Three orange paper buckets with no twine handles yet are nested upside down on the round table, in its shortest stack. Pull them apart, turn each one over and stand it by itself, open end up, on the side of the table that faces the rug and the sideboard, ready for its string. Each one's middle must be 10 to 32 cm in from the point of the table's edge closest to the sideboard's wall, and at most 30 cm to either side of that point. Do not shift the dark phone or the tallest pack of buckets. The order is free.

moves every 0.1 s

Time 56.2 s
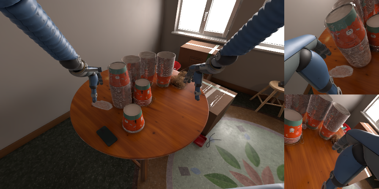C539 R584624418500600500492500600154t526483696i537667699m507668700r478668694e597471317 L427628418500600500508500400153t526517696i537333698m507332700r478331694e428477313 E495539

R499498498 L499498498
E491499
L499499499 E470496
R499498499 L499499499 E438491
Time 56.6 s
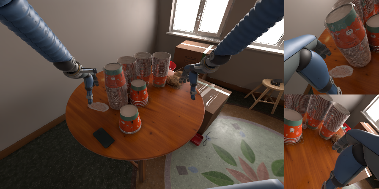C539 R573624423500600500486500599154t526483696i537667699m507668700r478668694e591471323 L416628413500600500514500401153t526517696i537333698m507332700r478331694e423477308 E492539

E404487
E375483
E355480
E348479
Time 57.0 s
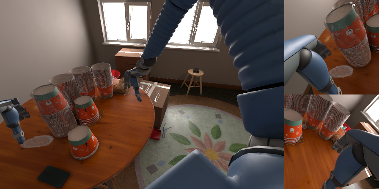C535 R469625432500600500439500579154t526483696i537667699m507668700r478668694e535473354 L337629346500600500561500421153t526517696i537333698m507332700r478331694e395479259 E462535

E354480
E372483
E400486
E436491
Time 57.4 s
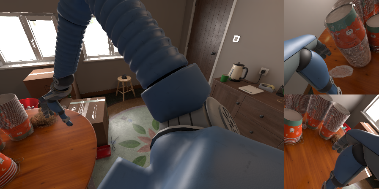C530 R372627387500600500407500538154t526483696i537667699m507668700r478668694e468474353 L301631247500600500593500462153t526517696i537333698m507332700r478331694e395480200 E432531

hold
hold
hold
hold
hold
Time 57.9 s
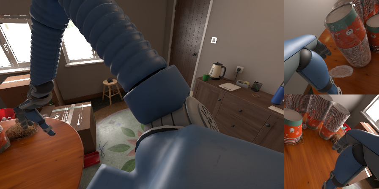C530 R360627377500600500405500531154t526483696i537667699m507668700r478668694e459474350 L300631231500600500595500469153t526517696i537333698m507332700r478331694e398480192 E428530

hold
E501500
E512502
E537505
E570510
E603514
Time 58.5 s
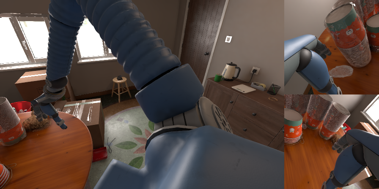C531 R379627393500600500409500542154t526483696i537667699m507668700r478668694e473474354 L302631255500600500591500458153t526517696i537333698m507332700r478331694e394480205 E435531

E630518
E647520
E651521
E643519
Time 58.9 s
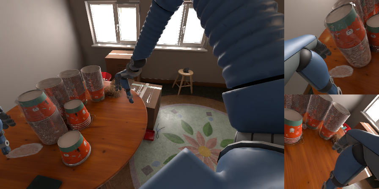C536 R487625434500600500446500584154t526483696i537667699m507668700r478668694e546472351 L348629361500600500554500416153t526517696i537333698m507332700r478331694e398478269 E468535

E623517
E593513
E557508
hold
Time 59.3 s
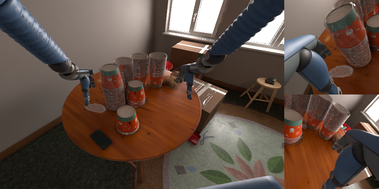C539 R578624421500600500488500599154t526483696i537667699m507668700r478668694e594471320 L420628415500600500512500401153t526517696i537333698m507332700r478331694e425477311 E493539

hold
hold
hold
hold
hold
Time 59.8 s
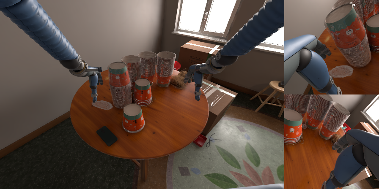C539 R585624418500600500492500600154t526483696i537667699m507668700r478668694e597471317 L427628418500600500508500400153t526517696i537333698m507332700r478331694e428477313 E495539

R484506489505505506500
R468514480510510513500
R453524469514514521500
R446528465516515525500
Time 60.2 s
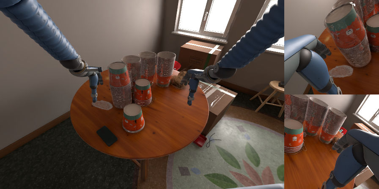C539 R573629413485598513505487599154t526483696i537667698m507668700r478669694e598472318 L427628418500600500508500400153t526517696i537333698m507332700r478331694e428477313 E495539

R442533462515514529500
R441534462514512532500e551574532
R444534464512510533500e533581537
R446532467511508534500e505582541
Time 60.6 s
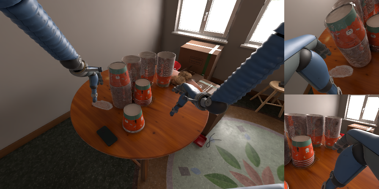C539 R552640402457583535527474593154t526483696i537667698m507668700r478669694e611493328 L427628418500600500508500400153t526517696i537333698m507332700r478331694e428477314 E495539

R447530469510505533500e482581542
R449528470508503532500e483583535
R452527472507502530500e494587526
R456526474506501530500e502591517
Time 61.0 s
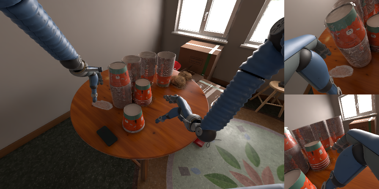C539 R536647394435561545539476589154t526483696i537667698m507668700r478669694e606521340 L427628418500600500508500400153t526517696i537333698m507332700r478331694e429477313 E495539

R457526475505500530500
R457527474505499530500
R457526475505498530500
R459525476504497528500
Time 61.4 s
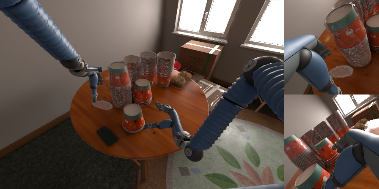C539 R520655386419532549546485587154t526483696i537667698m507668700r478669694e605552343 L427627418500600500508500400153t526517696i537333698m507332700r478331694e428477314 E495539

R469518482503497521500
R483510488501498512500
hold
R499499498
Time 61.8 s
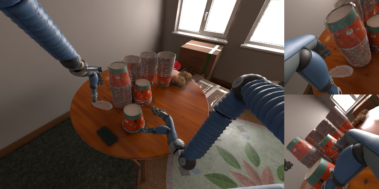C539 R512659382413515548547491588154t526483696i537667698m507668700r478669694e602568342 L427627418500600500508500400153t526517696i537333698m507332700r478331694e429477314 E495539

hold
hold
hold
hold
R499497499
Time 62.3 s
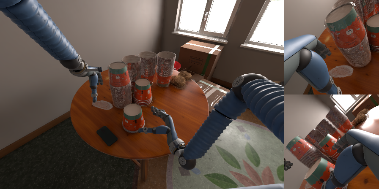C539 R512659382413515547546492588154t526483696i537667698m507668700r478669694e602568342 L427628418500600500508500400153t526517696i537333698m507332700r478331694e428477314 E495539

hold
R499497499
hold
hold
R483501508
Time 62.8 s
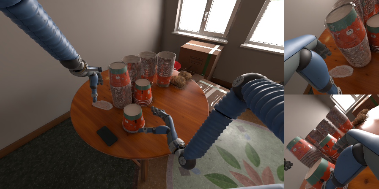C539 R512659382413515547546492588154t526483696i537667698m507668700r478669694e602567342 L427627418500600500508500400153t526517696i537333698m507332700r478331694e428477314 E495539

R466504517
R450510526
R446516527t500503501i500497501m500496500r500496500
R452519524i500498501m500499500
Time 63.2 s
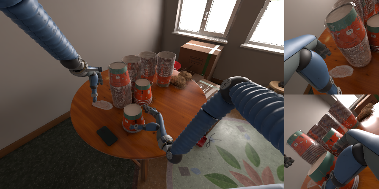C539 R496663391413514547546491588154t526484697i537666699m507666700r478666694e592572343 L427628418500600500508500400153t526517696i537333698m507332700r478331694e429477314 E495539

R461519519i500498501m500497500
R478514511t500505501i500495501m500495500r500495500
R490506504r500495500
Rt500507500i500495500m500495500r500495500
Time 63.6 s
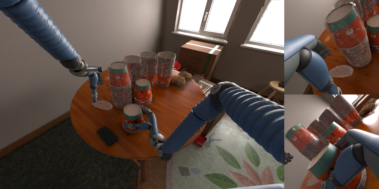C539 R488668395413514547546491588146t527489698i537661700m507662699r478661694e584577343 L427628418500600500508500400153t526517696i537333698m507332700r478331694e429477313 E495539

Rt500505500i500496500m500495500r500495500
Rt500504500i500496500m500495500r500495500
Rt499505500i500496500m500495500r500495500
Rt499500500m500495500r499500500
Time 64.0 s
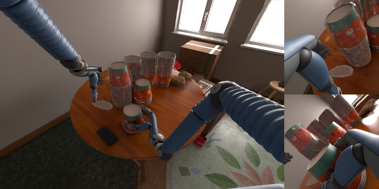C539 R488668395413515547546492588135t527494698i537655700m507656699r478656693e584577343 L427628418500600500508500400153t526517696i537333698m507332700r478331694e429477314 E495539

Ri500497499m499500500r500501500
Rt500504501i500501500m500499500r500499500
Rt500509501i500500501
hold
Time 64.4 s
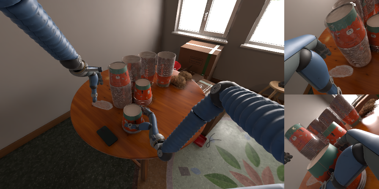C539 R488668395413515547546492588134t527495698i537655700m507656699r478656693e584577343 L427628418500600500508500400153t526517696i537333698m507332700r478331694e429477314 E495539

Ri500498500m500498500r500498500
R500495499t499505501
R500490499r500497501
R500481499
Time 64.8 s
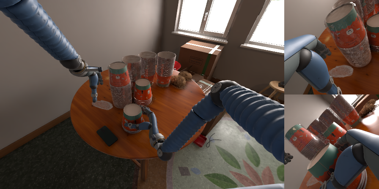C539 R488666395413515547547492588133t527496698i537654700m507656699r478656693e584576343 L427628418500600500508500400153t526517696i537333698m507332700r478331694e429477313 E495539

R500473499
R500474499t500505501r500499500
R500482499
hold
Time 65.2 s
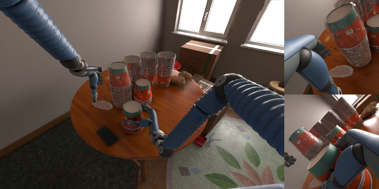C539 R488659395413516547547492588133t527496698i537654700m507656699r478656694e586569345 L427627418500600500508500400153t526517696i537333698m507332700r478331694e429477314 E495539

hold
hold
hold
hold
R501498499
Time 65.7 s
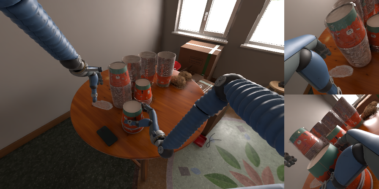C539 R488659395413515547546492588133t527496698i537654700m507656699r478656694e586569344 L427628418500600500508500400153t526517696i537333698m507332700r478331694e429477313 E495539

hold
hold
hold
hold
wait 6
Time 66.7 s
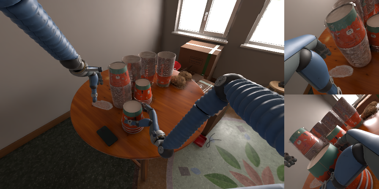C539 R488659395413515547546492588133t527496698i537654700m507656699r478656694e586569345 L427628418500600500508500400153t526517696i537333698m507332700r478331694e429477313 E495539

hold
hold
R501478499r500498500
R501457499
R500435499
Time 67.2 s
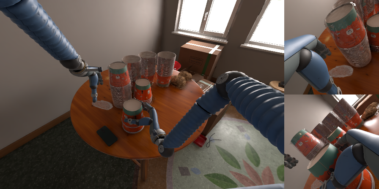C539 R489653395413515548547492588132t527497699i537654700m507655699r478656693e588565345 L427628418500600500508500400153t526517696i537333698m507332700r478331694e429477313 E495539

R501426499
R507423502502499497500r500498500
R518426508505499494500i500498501
R533435515508498488500
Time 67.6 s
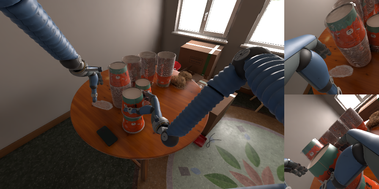C539 R491629396414518548547489588131t527497699i537654700m507655699r478655693e595542346 L427628418500600500508500400153t526517696i537333698m507332700r478331694e429477314 E495539

R547448522512497482500r500498500
R558465527515496473500i500499500
R564481530517496465500
R565492530519497460500r500498501e497448487
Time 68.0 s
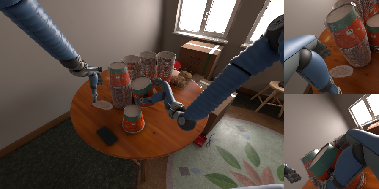C539 R506617403418532548538468587130t527497699i537653700m507655699r478654693e604518341 L427628418500600500508500400153t526517696i537333698m507332700r478331694e428477314 E495539

R561497529520497457500
R557499527521496456500t499503500
R554501526521496455500r501499500
R552503525522496455500
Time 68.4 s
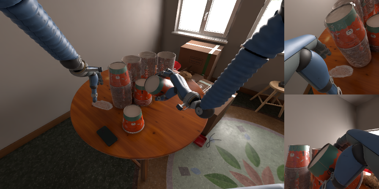C539 R529618414438557554507435576130t527498699i537653700m507654699r478654694e599502337 L427628418500600500508500400153t526517696i537333698m507332700r478331694e428477314 E495539

R550505523522496455500m501498500
R550507523522496455500t500503500r500499500
R550510523523496455500i500499500
R552512523523496456500
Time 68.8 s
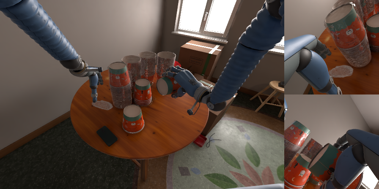C539 R549621423468566568463425555129t526498698i537653700m508654699r478654694e587499337 L427628418500600500508500400153t526517696i537333698m507332700r478331694e428477314 E495539

R553515523524496457500t500504500i500498500m500498500
R556518524525496457500
R559523525526496458500m500497500
R562528525528496460500t500505501i500498500
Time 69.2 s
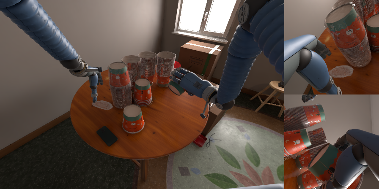C539 R573627434497549587420446527128t526499698i537652700m508653699r478654694e578509342 L427628418500600500508500400153t526517696i537333698m507332700r478331694e429477313 E495539

R562533524529496463500
R561538523529497465500i500498500r500499500
R559541522529498467500
R551547519527499471500e538591500
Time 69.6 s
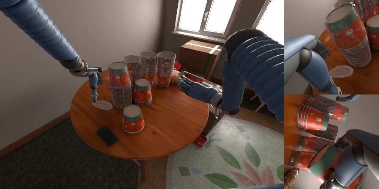C539 R594637444504515599403479508126t527500698i537651700m508653699r478654694e582537347 L427628418500600500508500400153t526517696i537333698m507332700r478331694e428477313 E495539

R543552516525500474500e553588491
R532558510520502480500e555582483
R519563504513503485500e538581480
R508559499506503491500
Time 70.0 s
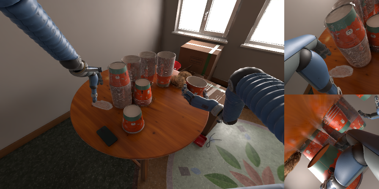C539 R606656449504486599400504505126t527500698i537651700m508652699r478653694e598566343 L427627418500600500508500400153t526517696i537333698m507332700r478331694e428477313 E495539

R501549497
R499534497499502498500
R499521497t500503500i500498500
R500510498t500501500i500499500m500499500
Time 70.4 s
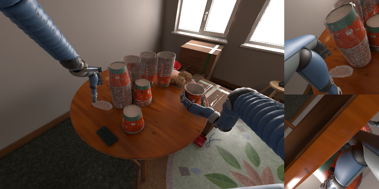C539 R607669449505483598401508506125t527501699i537651700m508652699r478653694e600582338 L427628418500600500508500400153t526517696i537333698m507332700r478331694e428477313 E495539

Rt500499500i500501500m500501500
Rt500498500i500502500m500502500r500502500
Rt500497500i500503500m500503500r500504500
Rt500496500i500504500m500504500r500505500
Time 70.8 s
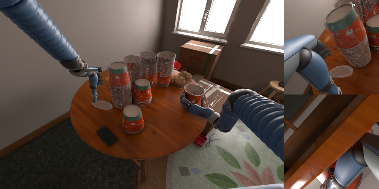C539 R607671449505485599401508507129t527498698i537653700m508654699r478655694e600582338 L427628418500600500508500400153t526517696i537333698m507332700r478331694e428477313 E495539

Rt500491500i500509500m500508500r500508500
Rt500487498i500512499m500513500r500510500
Rt500489498r500509500
Ri500504499
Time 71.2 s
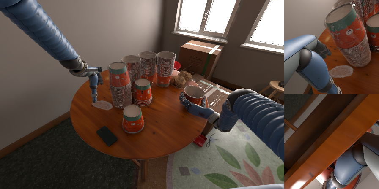C539 R607671449505485599401508507152t526487697i537665699m508665699r478665694e600582338 L427628418500600500508500400153t526517696i537333698m507332700r478331694e428477313 E495539

hold
Rr500501500
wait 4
R498497498
hold
hold
